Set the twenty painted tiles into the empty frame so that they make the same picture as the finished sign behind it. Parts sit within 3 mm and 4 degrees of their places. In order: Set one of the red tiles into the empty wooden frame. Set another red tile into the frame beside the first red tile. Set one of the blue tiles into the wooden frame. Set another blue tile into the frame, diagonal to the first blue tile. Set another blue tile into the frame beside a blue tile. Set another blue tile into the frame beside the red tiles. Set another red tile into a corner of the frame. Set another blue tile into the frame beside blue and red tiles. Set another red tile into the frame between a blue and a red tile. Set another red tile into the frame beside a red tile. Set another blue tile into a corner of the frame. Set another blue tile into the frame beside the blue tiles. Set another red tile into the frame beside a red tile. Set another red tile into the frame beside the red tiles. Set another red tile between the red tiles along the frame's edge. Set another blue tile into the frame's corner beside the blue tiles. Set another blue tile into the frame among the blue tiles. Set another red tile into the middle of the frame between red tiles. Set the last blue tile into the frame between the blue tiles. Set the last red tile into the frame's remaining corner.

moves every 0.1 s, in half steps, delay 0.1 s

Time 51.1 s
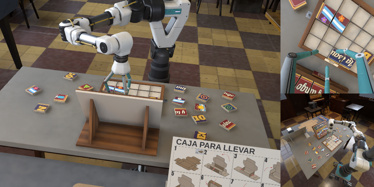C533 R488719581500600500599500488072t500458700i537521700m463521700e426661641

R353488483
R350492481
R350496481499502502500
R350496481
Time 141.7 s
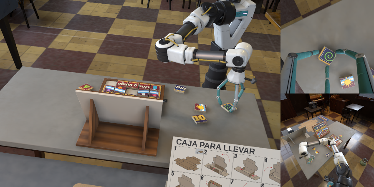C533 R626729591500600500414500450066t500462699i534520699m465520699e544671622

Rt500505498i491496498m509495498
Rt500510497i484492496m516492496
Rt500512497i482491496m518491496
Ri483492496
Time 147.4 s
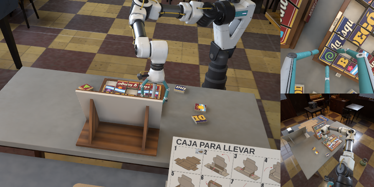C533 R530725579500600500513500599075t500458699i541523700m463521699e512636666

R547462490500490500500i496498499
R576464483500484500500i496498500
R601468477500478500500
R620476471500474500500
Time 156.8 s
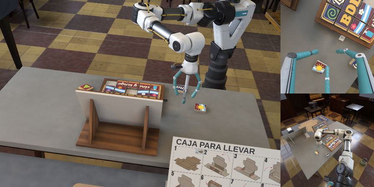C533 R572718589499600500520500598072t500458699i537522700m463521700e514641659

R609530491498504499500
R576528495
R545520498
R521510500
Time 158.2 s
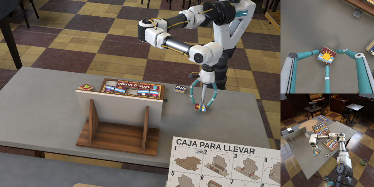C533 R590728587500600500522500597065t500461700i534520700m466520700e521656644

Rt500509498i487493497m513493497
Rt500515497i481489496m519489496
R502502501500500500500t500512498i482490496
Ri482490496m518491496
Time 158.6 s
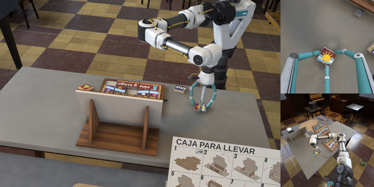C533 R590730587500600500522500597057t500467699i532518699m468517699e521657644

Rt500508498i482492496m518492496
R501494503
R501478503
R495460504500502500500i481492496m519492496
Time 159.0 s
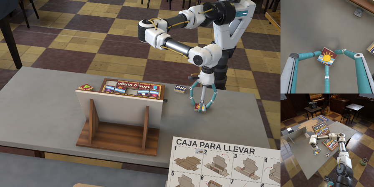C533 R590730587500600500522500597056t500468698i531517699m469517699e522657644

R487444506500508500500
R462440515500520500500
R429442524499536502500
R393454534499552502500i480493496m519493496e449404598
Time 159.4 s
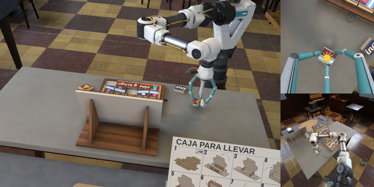C533 R586722588500600500529500596056t500468698i531517699m469517699e520654646

R367470544500566500500e453386618
R351484549500574500500e460386631
R344492552500578500500e473394632
R342494551500578500500m520494496e483408626
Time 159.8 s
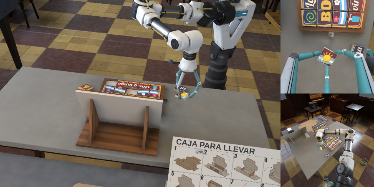C533 R564718595500600500562500579056t500469698i531517699m469517699e513637664

R342494551500580500500e493426613
R341496550500580500500e498440600
R341498550499580502500e502456586
R342504551499578502500t500507499i479494496m520494496
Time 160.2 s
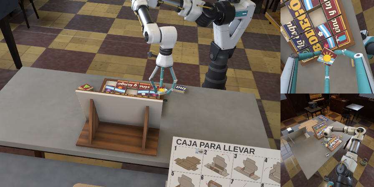C533 R538717603500600500590500543056t500469698i531517699m469517699e511623683

R345512550499576502500
R361518546499568502500
R387520537499556502500
R421518526499540502500
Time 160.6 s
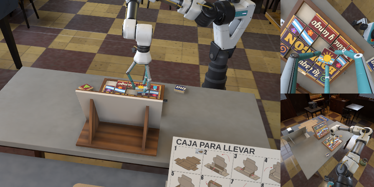C533 R513720610500600500600500502056t500469698i531518699m469518699e511617695

R453512517499524502500
R481506510502512501500
hold
R501498503t500506499m521494495
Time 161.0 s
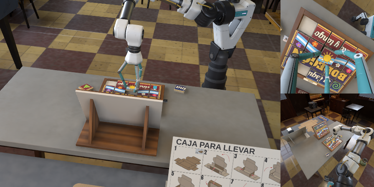C533 R504722613500600500599500488056t500469698i531518699m469518699e512617697

R502498501
hold
Rt500505499i479494495m521495495
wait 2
R502506501i479495496m520495496
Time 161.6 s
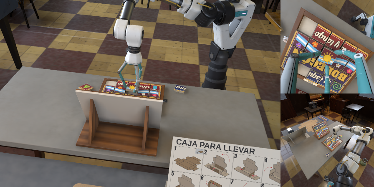C533 R504722613500600501599500488056t500469698i531518699m469518699e512617697

R499514502498500499500t500504500i484496497m515496497
R499516502t500501500i495499499m505499499
R499512502t500499500i501500500m499500500
Rt500499500m499501500
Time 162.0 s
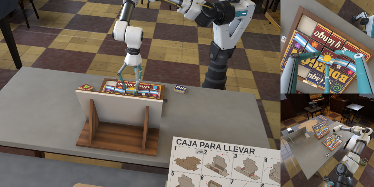C533 R504725613500600500599500488058t500469698i532519699m468519699e511617697

Rt500498500i501501500m499501500
Rt500497500i502501500m499501500
Rt500493500i505503500m496503500
Rt500493500i506504500m495503500
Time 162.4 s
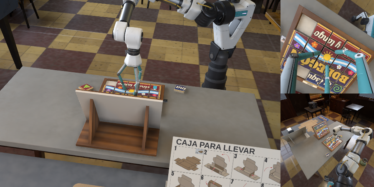C533 R504725613500600500599500488062t500466698i534519699m467519699e511618696

Rt500494501
Ri504503501m496502501
Rt500498501
R503492502
R505484503500498500500e497508501
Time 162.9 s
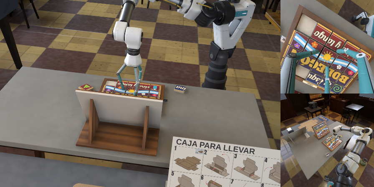C533 R504725613500600500599500488075t500458699i539523699m461522700e511618696

R519474506500490500500i500499500m500499500e499504506
R541464512500476500500i497498500m502498500e501498514
R573462521500456500500m503499500e503492520
R608464529499436502500e505490524
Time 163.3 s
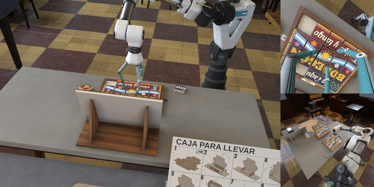C533 R507722613500600500600500493076t500458700i539523700m461522700e512617698

R633472537500420500500e503492523
R649482541500410500500e501500514
R655492542500406500500e498506503
R659498544500404500500e496512491
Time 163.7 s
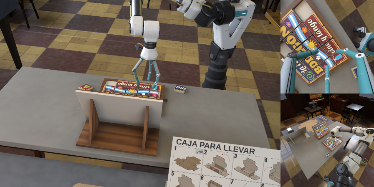C533 R526717618500600500594501533073t500458700i537522700m463522700e512615703

R657508543501404498500e492518473
R655518542503406499500e489526455
R640528538503416499500e487530442
R616532531501430498500e490532441
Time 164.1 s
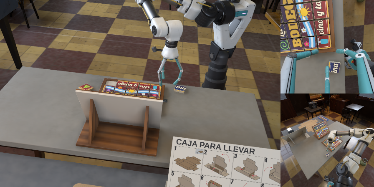C533 R552719625499600500563501578073t500458700i537522700m463522700e512617700

R581528523501450498500
R548520516501470498500
hold
R509504505
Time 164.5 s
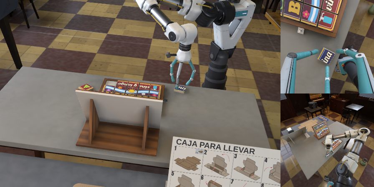C533 R568724629500600500534500594073t500458700i537522700m463522700e510621690

hold
hold
hold
R502500497
R503504495
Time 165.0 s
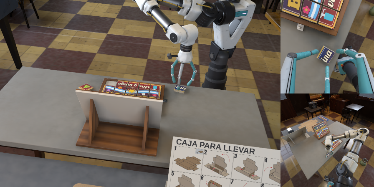C533 R569724630500600500532500595073t500458700i537522700m463522700e510622690

R503518495
R503528499t500503500i497498500m503498500
R502530501t500509500i492496500m507495500
R502522501t500501499i498499499m501499499
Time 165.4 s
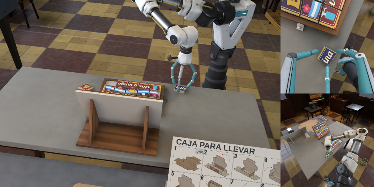C533 R569727629500600501532499595072t500458700i537521700m464521700e510623687

R502512501t500506499i493496498m507496498
Rt500509498i487493497m513493497
Rt500515497i481489496m519489496
hold
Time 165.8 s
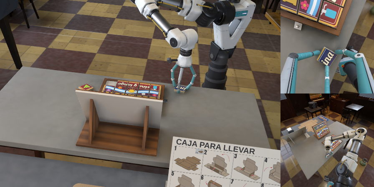C533 R569730628500600501532499595059t500466699i532518699m468518699e510623686

Rt500509498i482491496m518491496
Rt500508499
R501494503m518492497
R501478503
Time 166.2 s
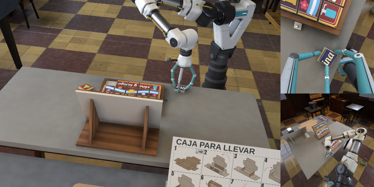C533 R569730629500600501532499595056t500469698i532517699m469517698e510623686

R496460500
R489444496i481493496m519493496
R469440485497498501500
R441444471497496501500e501490542
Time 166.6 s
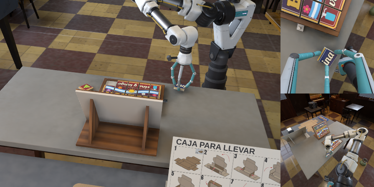C533 R568725628500600500532500595056t500468698i532517699m469517699e510622688

R413454455500494500500e499496538
R389470444500492500500e499502527
R375484436500492500500e498506512
R367494434500490500500e497508501
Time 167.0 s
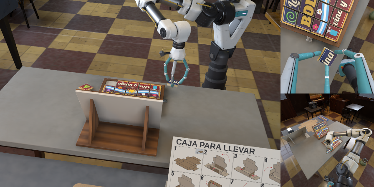C533 R556718621500600500529500596056t500469698i532517699m469517699e510620694

R366496433499490502500e495516488
R367498431499490502500i480494496m519494495e495520476
R367496431499490502500e495524465
R367496431499492502500e495528456
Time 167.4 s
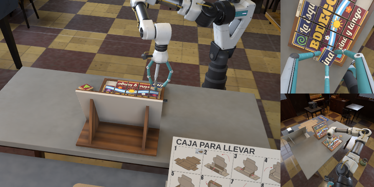C533 R533717610500600500524500597056t500469698i532517699m469517699e510622694

R367496434499492502500e495532451
R368500432499490502500
R370504433499490502500
R372512434499490502500m521494496
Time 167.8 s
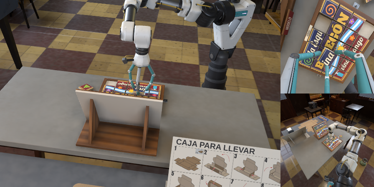C533 R511717598501600501519499598056t500469698i531518699m469517699e509627686

R384518441498492503500
R405520453496494502500
R434518467
R463512484499498502500
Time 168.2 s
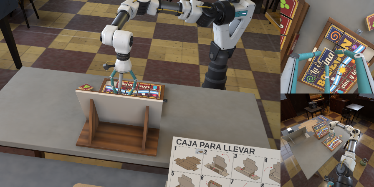C533 R491720587501600501514499599056t500469698i532518699m469518699e510633675

R485506494
R496500500t500506499i479494496m521493495
R499496502499500502500
R501496503
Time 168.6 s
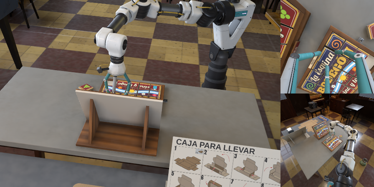C533 R486722585500600500513499599056t500469698i532518699m469518699e510635671

Rm520494495
Ri479494496
R502498504m521494495
R503506502t500505499
R502514501t500504499i484496497m515495497
R503516499500498500500t500501500i494499499m505498499
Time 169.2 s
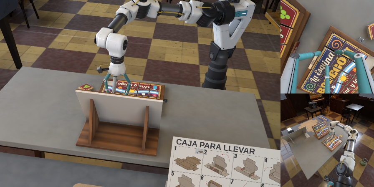C533 R486723585500600500513500599056t500469698i532518699m469518699e510635671

R502510501t500499500i501500500m499500500
Rt500499500i501501500m499501500
R502500504t500498500i502501500m499501500
Rt500497500m499501500
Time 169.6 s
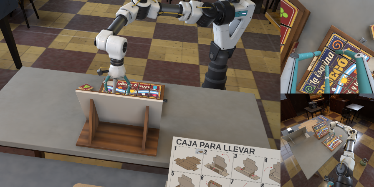C533 R486725584500600500512500599059t500468698i533519699m467519699e510636671

Rt500492500i505503500m495503500
Rt500492500i505503500m494504500
Rt500494501i506503501m494504501
Ri504503501m495503501
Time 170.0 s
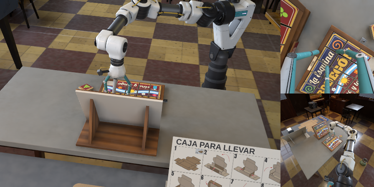C533 R486725584500600500512500599071t500460698i537521699m463521699e510636671

Rt500499501i504502501
R501494503
R499484506
R488474514500492500500i501501500
R470462529500480500500i497499500m503499500e498500512
R445460552498462499500i496498500m504498500e494494527
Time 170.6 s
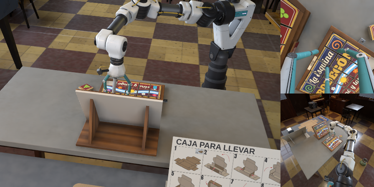C533 R485724585500600501511500599078t500458700i541523700m460523700e510636671

R416462574498446499500e492496539
R397470593500432500500
R384484602500424500500
R380500606500420500500
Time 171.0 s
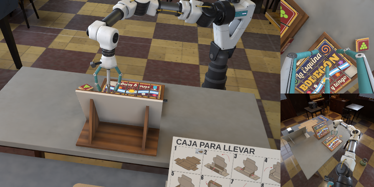C533 R473718595500600500484500599073t500458700i537522700m463522700e509634678

R381516605499420502500
R392524597499428502500
R413530580499440502500
R440526558502456501500
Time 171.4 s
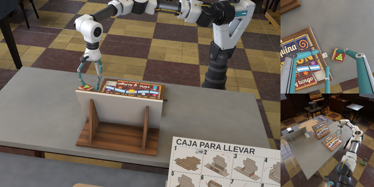C533 R453720612500600500443500582073t500458700i537522700m463522700e508635684

R465518533502474501500
R487510515
hold
R502500504499498502500
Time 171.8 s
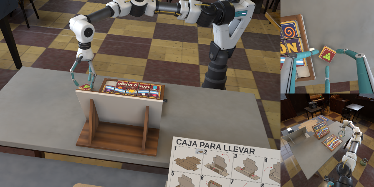C533 R445724619500600500428500570072t500458700i537522700m463522700e507638685

R502498504
hold
hold
hold
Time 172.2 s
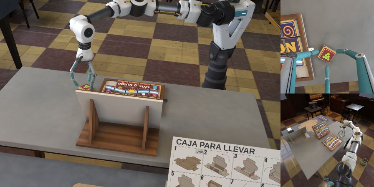C533 R445724619500600500428500569072t500458700i537522700m463522700e507638685

hold
hold
R506498501
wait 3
R503516502
R502532501t500503500i497498500m503498500
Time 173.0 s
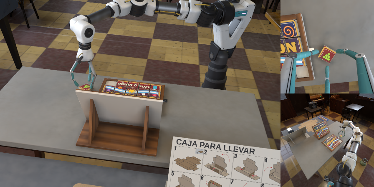C533 R445724619500600500428500569072t500458700i537522700m463522700e507637685

R502536501t500508500i492495500m508495500
R502526501t500501500i498499500m501499500
R503512502t500506499i492496498m507496498
Rt500509498i487493497m513493497
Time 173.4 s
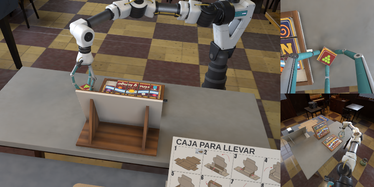C533 R445730619500600500428500569062t500463700i533518700m467518700e507640684

Rt500515497i481490496m518490496
Rt500511498i482491496m518491496
Ri482491496m518491496
hold
